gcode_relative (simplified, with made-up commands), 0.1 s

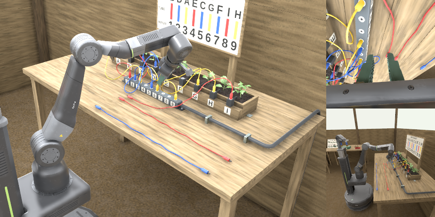R 580 -123 147, 6 50 -86, -94 -27 -22, 23. Base. Camera -504 -1163 866, 63 59 -50, 70 -71 4

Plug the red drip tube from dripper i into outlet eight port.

G91 G1 X-8.5 Y18.6 Z-10.5 A2.9 B3.3 C-3.0 S23.5
